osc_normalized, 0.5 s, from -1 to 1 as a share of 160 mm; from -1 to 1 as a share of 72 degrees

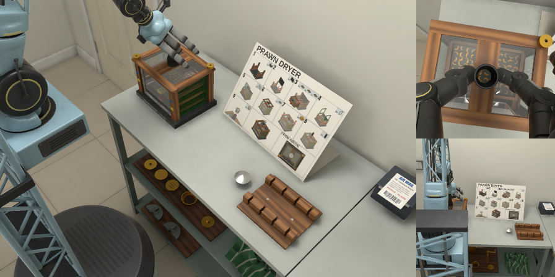R 602 9 255, 52 0 -85, 2 -100 2, 24, tips 0 -25 175, 30 95 176, 0 23 177, -30 95 176. Camera -138 -921 1066, 47 48 -74, 71 -71 0

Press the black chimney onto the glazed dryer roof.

[0.000, -0.002, -0.016, 0.000, 0.000, 0.000, 0.88, 0.000, 0.000, 0.000, 0.000, 0.000, 0.000, 0.000, 0.000, 0.000, 0.000, 0.000, 0.000]
